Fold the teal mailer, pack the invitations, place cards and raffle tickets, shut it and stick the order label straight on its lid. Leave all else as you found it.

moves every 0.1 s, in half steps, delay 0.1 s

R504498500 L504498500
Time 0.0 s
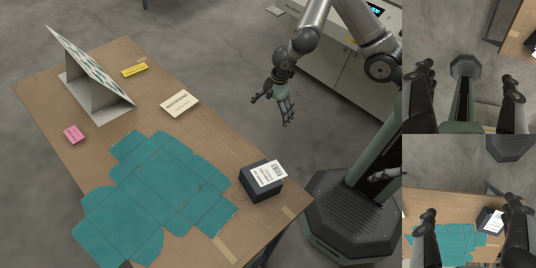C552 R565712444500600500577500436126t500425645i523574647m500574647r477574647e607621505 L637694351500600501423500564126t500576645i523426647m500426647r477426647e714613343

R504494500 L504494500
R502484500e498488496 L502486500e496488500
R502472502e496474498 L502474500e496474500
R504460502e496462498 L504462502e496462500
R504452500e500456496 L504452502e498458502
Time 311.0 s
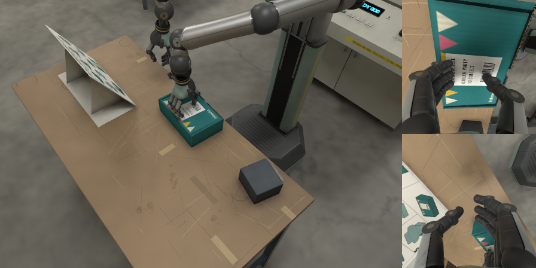C552 R456724529483598499598517509020t500480645i523518646m500518646r477518647e472635600 L487738473506600505581492558056t500535645i523460648m500462647r477462647e553642478

L527434514493500510500i500505499m500504500r500503500
L535430522493500514500i500506499r500504500e546438429
L542430527491500517500m500503499
L542432531489500517500
L546426533487500519500e542452461
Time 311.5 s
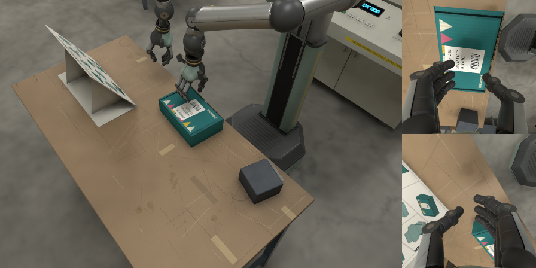C552 R456724529483598499598517509020t500480645i523518646m500518646r477518647e472634600 L494722477496600497581505558052t500535645i523465647m500465647r477465647e564628460

L540434528489500515500e535448476
L523464515495500508500e516468493
hold
hold
L502500500
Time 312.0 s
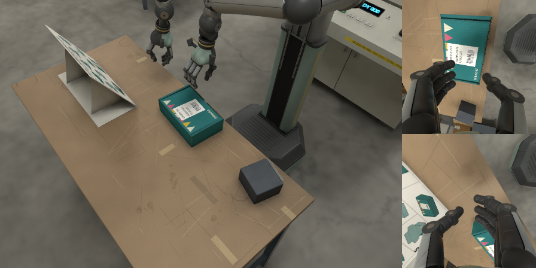C552 R456724529483598499598517509020t500480645i523518646m500518646r477518647e472635600 L501710482485598489580519557051t500535645i523465647m500466646r477466647e572618454

hold
hold
hold
hold
hold
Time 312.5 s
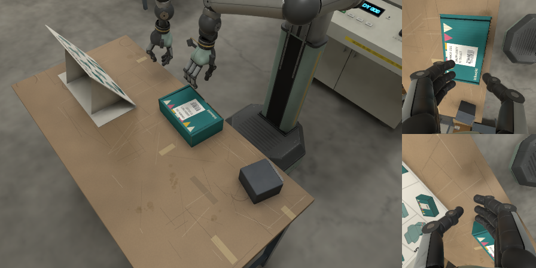C552 R456724529483598499598517509020t500480645i523518646m500518646r477518647e472635600 L501710482485598489580518557051t500535645i523465647m500466646r477466647e572618454

hold
hold
hold
hold
hold
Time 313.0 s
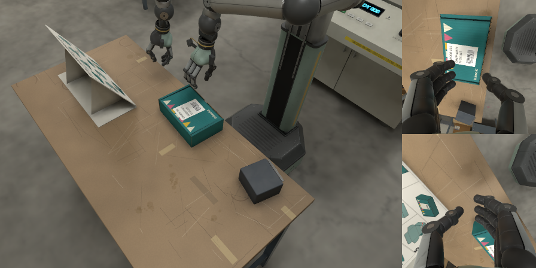C552 R456724529483598499598517509020t500480645i523518646m500518646r477518647e472635600 L501710482485598490580518557051t500535645i523465647m500466646r477466647e572618454

hold
hold
hold
hold
hold
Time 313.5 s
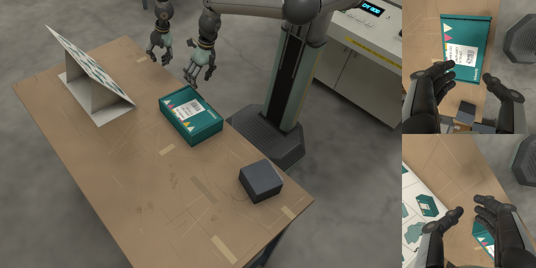C552 R456724529483598499598517509020t500480645i523518646m500518646r477518647e472635600 L501710482485598490580518557051t500535645i523465647m500466646r477466647e572618454

done
